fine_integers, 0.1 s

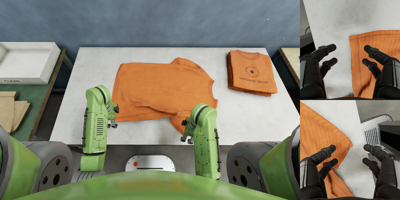R 273 -197 80, 1 0 -100, -95 30 -1, 61, tips 19 -39 146, 18 39 146, -18 39 147, -18 -39 147. L 350 201 80, 0 0 -100, 100 -1 0, 61, tips 18 38 146, 18 -39 146, -18 -39 147, -18 39 147. Base. Head 0 63. Camera 94 0 807, 45 0 -89, 0 -100 0
27287,-19677,7966,-18541,25318,-108,6128,1873,-3875,14632,1842,3852,14646,-1842,3861,14665,-1842,-3879,14653,35024,20131,8039,22259,22146,37,6116,1804,3848,14635,1842,-3868,14643,-1842,-3893,14665,-1842,3893,14659,0,0,0,-7,11007

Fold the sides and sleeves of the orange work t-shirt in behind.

27194,-19675,5853,-17627,26015,-62,6165,1873,-3890,14632,1842,3883,14594,-1842,3892,14613,-1842,-3868,14608,34915,20133,5938,22259,22149,27,6201,1804,3868,14638,1842,-3944,14642,-1842,-3871,14613,-1842,3872,14607,1,9,2,-7,10999
